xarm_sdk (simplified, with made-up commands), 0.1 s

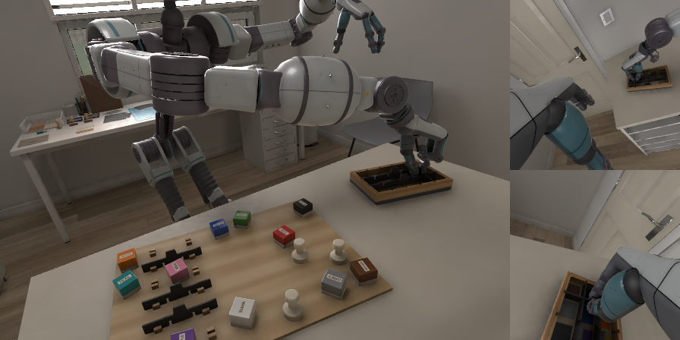R 879 214 44, 3 7 -100, 69 72 7, 0, tips 21 46 153, 25 67 156, 9 55 82. L 564 423 324, 0 0 -100, -100 0 0, 119, tips 22 14 152, 30 -130 154, 6 -130 154. Camera 1090 -558 425, -67 59 -44, 70 71 -10
right.set_servo_cartesian([878.6, 214.0, 44.0, 175.9, -1.5, 136.6])
right.set_gripper_position(0)
right.move_thumb(21.0, 45.9, 153.4)
right.move_index(24.7, 67.4, 155.6)
right.move_middle(8.9, 54.8, 82.1)
left.set_servo_cartesian([563.7, 423.2, 323.6, 180.0, 0.0, -90.0])
left.set_gripper_position(850)
left.move_thumb(21.5, 13.6, 151.9)
left.move_index(29.9, -129.6, 153.6)
left.move_middle(5.8, -130.1, 154.5)

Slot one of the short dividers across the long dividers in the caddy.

right.set_servo_cartesian([878.6, 214.1, 47.0, 175.9, -1.5, 136.6])
right.move_thumb(21.0, 43.9, 153.4)
right.move_index(24.2, 69.3, 155.6)
right.move_middle(8.9, 54.8, 81.7)
left.set_servo_cartesian([564.1, 423.3, 323.5, 180.0, 0.0, -90.0])
